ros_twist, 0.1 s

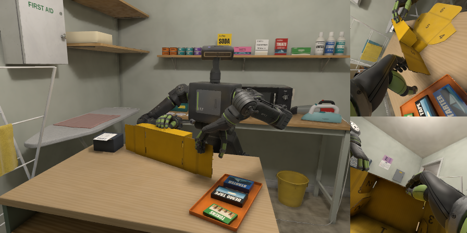R 474 -17 137, 83 38 -41, 45 0 90, 2, tips 15 55 122, 21 70 124, 3 75 128, -13 75 122, -27 72 109. L 570 271 124, 19 0 -98, 2 100 0, 61, tips 15 -9 124, 21 -85 125, 4 -85 125, -12 -84 122, -27 -86 109. Base. Camera 1331 649 445, -79 -57 -21, -59 81 1

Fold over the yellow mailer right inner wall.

right_twist: {linear: {x: -0.003, y: 0.000, z: 0.002}, angular: {x: 0.00, y: 0.00, z: 0.00}}
right_gripper: {position: 0.000}
right_thumb: {thumb_x: 0.000, thumb_y: 0.000, thumb_z: 0.000}
right_index: {index_x: 0.000, index_y: 0.000, index_z: 0.000}
right_middle: {middle_x: 0.000, middle_y: 0.000, middle_z: 0.000}
right_ring: {ring_x: 0.000, ring_y: 0.000, ring_z: 0.000}
right_little: {little_x: 0.000, little_y: 0.000, little_z: 0.000}
left_twist: {linear: {x: -0.154, y: -0.010, z: -0.002}, angular: {x: 0.00, y: -0.17, z: -0.13}}
left_gripper: {position: 0.051}
left_thumb: {thumb_x: 0.000, thumb_y: 0.049, thumb_z: 0.000}
left_index: {index_x: 0.000, index_y: -0.010, index_z: 0.000}
left_middle: {middle_x: 0.000, middle_y: 0.020, middle_z: 0.000}
left_ring: {ring_x: 0.000, ring_y: 0.000, ring_z: 0.000}
left_little: {little_x: 0.000, little_y: 0.000, little_z: 0.000}
cmd_vel: {linear: {x: 0.000, y: 0.000}, angular: {z: 0.00}}
